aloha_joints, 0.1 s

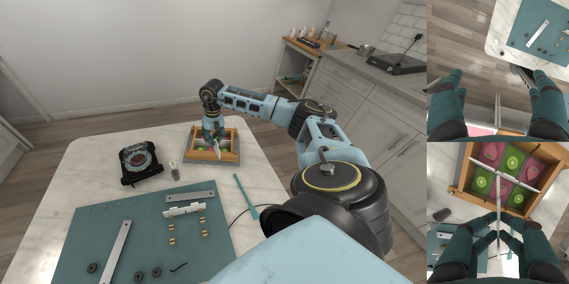R joints 54 65 -56 89 -104 92 -47, 482 -402 149, -2 -1 -100, -39 -92 2, 0, tips 18 -6 130, 19 8 130, -19 7 131, -19 -7 130. L joints 169 69 -135 102 121 -115 109, 359 370 475, 0 0 -100, -19 -98 0, 112, tips 19 66 131, 19 -66 131, -19 -66 131, -19 66 131. Torso joints 811. Base. Head -43 46. Camera 112 -55 653, 51 -48 -71, -68 -73 0
[2.957, 1.199, -2.352, 1.788, 2.105, -2.014, 1.905, 1.00, 0.019, 0.066, 0.131, 0.019, -0.066, 0.131, -0.019, -0.066, 0.131, -0.019, 0.066, 0.131, 0.946, 1.140, -0.972, 1.559, -1.821, 1.608, -0.827, 0.00, 0.018, -0.006, 0.130, 0.019, 0.008, 0.130, -0.019, 0.007, 0.131, -0.019, -0.007, 0.130, 0.811, 0.000, 0.000, 0.000, -0.750, 0.795]

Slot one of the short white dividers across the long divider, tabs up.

[2.956, 1.198, -2.352, 1.788, 2.105, -2.014, 1.905, 1.00, 0.019, 0.066, 0.131, 0.019, -0.066, 0.131, -0.019, -0.066, 0.131, -0.019, 0.066, 0.131, 0.995, 1.056, -0.965, 1.273, -1.874, 1.595, -0.743, 0.00, 0.018, 0.008, 0.123, 0.019, -0.014, 0.119, -0.019, -0.016, 0.118, -0.019, 0.014, 0.118, 0.811, 0.000, 0.000, 0.000, -0.750, 0.794]
